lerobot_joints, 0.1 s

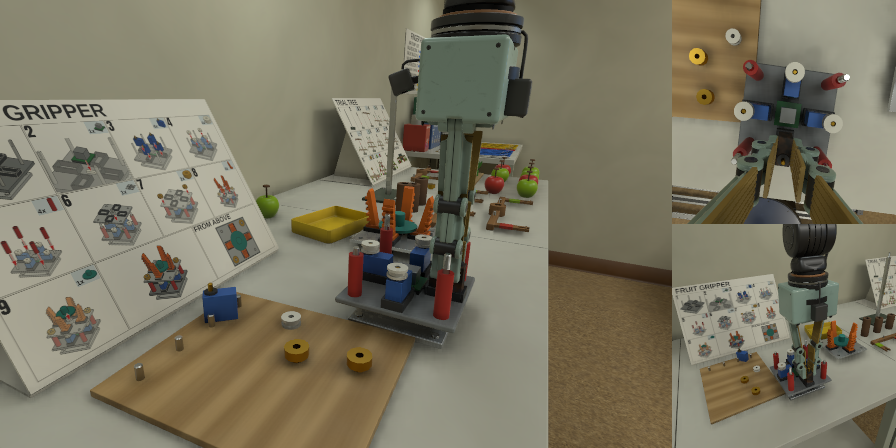R joints 29 45 116 0 19 -4, 631 -334 91, 0 0 -100, -42 -91 0, 19. Torso joints 158. Base. Camera 758 120 278, 3 -95 -31, -100 -3 2
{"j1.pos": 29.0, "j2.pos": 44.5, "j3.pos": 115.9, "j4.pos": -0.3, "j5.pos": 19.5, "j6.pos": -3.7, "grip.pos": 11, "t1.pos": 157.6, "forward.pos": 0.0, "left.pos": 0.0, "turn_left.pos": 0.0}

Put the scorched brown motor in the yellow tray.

{"j1.pos": 29.3, "j2.pos": 42.3, "j3.pos": 115.1, "j4.pos": 0.0, "j5.pos": 22.8, "j6.pos": -0.1, "grip.pos": 0, "t1.pos": 157.7, "forward.pos": 0.0, "left.pos": 0.0, "turn_left.pos": 0.0}
